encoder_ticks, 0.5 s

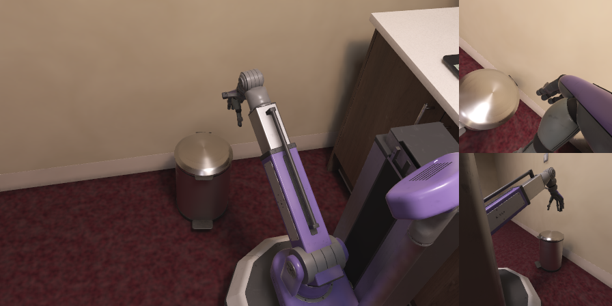R joints 79 120 124 -3 -93 6, 170 -587 623, -1 17 -99, 6 -98 -17, 93, tips 15 -10 122, 21 103 119, 4 105 123, -13 105 119, -28 101 98. Torso joints 36. Camera 538 564 1714, -20 -65 -73, -97 23 6
2946,3415,124,2011,988,2121,93,15,-10,122,21,103,119,4,105,123,-13,105,119,-28,101,98,36

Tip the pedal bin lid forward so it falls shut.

done
